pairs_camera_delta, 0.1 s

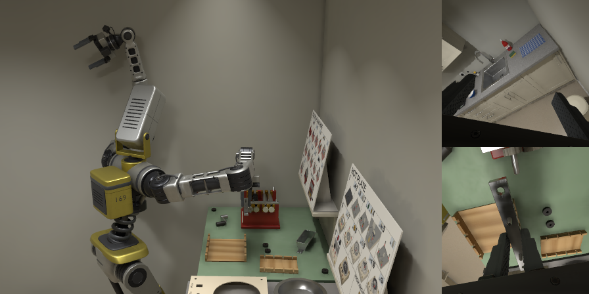R 105 239 1911, -1 100 4, 100 1 -4, 17. L -580 -383 1923, -90 44 2, 29 54 79, 110. Base. Camera 1806, -1 -96 -29

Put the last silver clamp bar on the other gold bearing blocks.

R: position x=+17 y=-23 z=+45 rotation rx=+0.2 ry=-16.6 rz=-5.3 grip=-17 | L: position x=+0 y=+0 z=+0
